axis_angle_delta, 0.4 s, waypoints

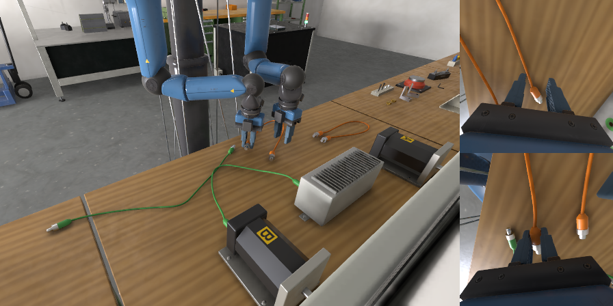R 301 4 41, 0 0 -100, 80 60 0, 20. L 365 116 64, 0 1 -100, 100 5 0, 41. Base. Camera 866 -513 546, -64 49 -59, 59 80 2

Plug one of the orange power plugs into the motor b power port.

right position: -2.6 -2.3 0.1; gripper: 0.0
left position: 0.5 -2.0 0.0; rotation: 0.00 0.00 1.00 15.3; gripper: 5.2
